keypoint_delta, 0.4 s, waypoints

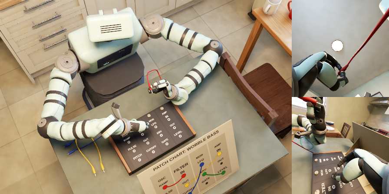R -42 1243 501, 11 87 49, 98 0 -22, 12, tips 12 22 105, 13 57 105, 5 36 62. L -8 1106 588, -87 -33 -36, -34 94 -3, 1, tips 16 -28 90, 16 -45 91, 5 -38 52. Base. Camera 1414, -2 89 45, 100 2 0

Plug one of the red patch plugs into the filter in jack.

R500500500496500502505500500t500500500i500500500m500500500 L494514484521484471523495464t501494498i501506497m500500500 B500499500
